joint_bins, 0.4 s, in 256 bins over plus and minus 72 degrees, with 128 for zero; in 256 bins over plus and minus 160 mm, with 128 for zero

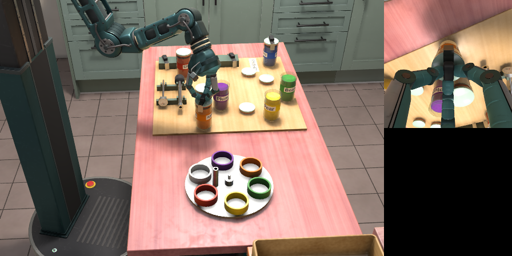R joints 0 16 101 -24 -84 -147, 514 -43 129, 1 0 -100, -79 62 -1, 11, tips 0 -14 151, 14 8 151, -10 6 149. Torso joints 812. Base. Camera 757 -1255 962, -18 77 -61, 98 22 -2

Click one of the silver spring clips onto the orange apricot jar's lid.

128 128 129 128 127 128 27 128 115 135 146 139 139 115 136 137 128 128 128 128
